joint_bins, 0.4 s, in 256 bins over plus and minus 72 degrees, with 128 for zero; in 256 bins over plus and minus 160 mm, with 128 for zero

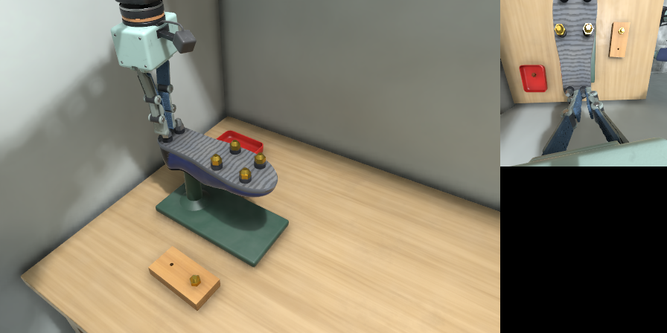R joints -34 50 -4 52 4 78 93, 578 345 218, 0 0 -100, -88 -47 0, 12. Torso joints 356. Base. Camera 322 -182 580, 51 57 -64, 74 -67 -1

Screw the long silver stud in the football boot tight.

122 129 113 128 140 129 202 16 128 128 128 128
